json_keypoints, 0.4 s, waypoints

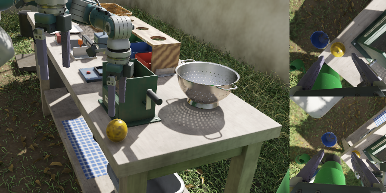R 290 56 270, 0 0 -100, 0 100 0, 80. L 392 197 125, 0 0 -100, -9 100 0, 80. Camera 733 -570 568, -29 85 -44, 94 34 6
{"right": {"points": [290.0, 56.3, 389.5, 289.9, 6.3, 269.5, 290.0, 106.3, 269.6]}, "left": {"points": [392.4, 197.5, 245.0, 387.5, 247.2, 124.9, 396.3, 147.6, 125.0]}}

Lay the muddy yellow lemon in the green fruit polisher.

{"right": {"points": [289.9, 56.4, 386.8, 289.9, 6.4, 266.8, 289.9, 106.4, 266.8]}, "left": {"points": [391.7, 196.8, 171.0, 388.0, 247.0, 51.2, 396.8, 147.4, 50.9]}}
